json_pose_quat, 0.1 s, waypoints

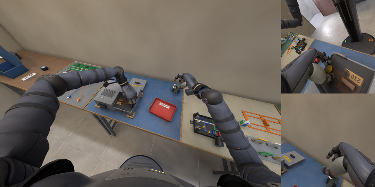R 574 -185 222, 49 41 -77, 84 2 55, 16, tips 15 25 125, 15 68 126, 6 44 75, -10 40 66, -22 39 59. L 498 112 81, 0 -1 -100, 71 71 -1, 31, tips 15 -24 124, 24 -70 125, 6 -69 125, -10 -40 66, -22 -40 59. Base. Head 4 50. Camera 127 6 633, 64 5 -77, 7 -100 0
{"right": {"position": [0.574, -0.185, 0.222], "rotation": [0.054, 0.612, 0.714, 0.336], "gripper": 0.016, "thumb": [0.015, 0.025, 0.125], "index": [0.015, 0.068, 0.126], "middle": [0.006, 0.044, 0.075], "ring": [-0.010, 0.040, 0.066], "little": [-0.022, 0.039, 0.059]}, "left": {"position": [0.498, 0.112, 0.081], "rotation": [0.001, 0.383, 0.924, -0.004], "gripper": 0.031, "thumb": [0.015, -0.024, 0.124], "index": [0.024, -0.070, 0.125], "middle": [0.006, -0.069, 0.125], "ring": [-0.010, -0.040, 0.066], "little": [-0.022, -0.040, 0.059]}, "base": [0.000, 0.000, 0.000], "head": [0.073, 0.877]}

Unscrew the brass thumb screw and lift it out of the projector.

{"right": {"position": [0.575, -0.186, 0.222], "rotation": [0.055, 0.608, 0.716, 0.339], "index": [0.016, 0.068, 0.126], "middle": [0.006, 0.044, 0.074], "little": [-0.021, 0.039, 0.060]}, "left": {"position": [0.498, 0.113, 0.081], "rotation": [0.001, 0.506, 0.862, 0.001], "gripper": 0.030, "thumb": [0.014, -0.024, 0.124], "index": [0.024, -0.069, 0.125], "middle": [0.006, -0.068, 0.125], "little": [-0.021, -0.039, 0.059]}, "head": [0.083, 0.875]}
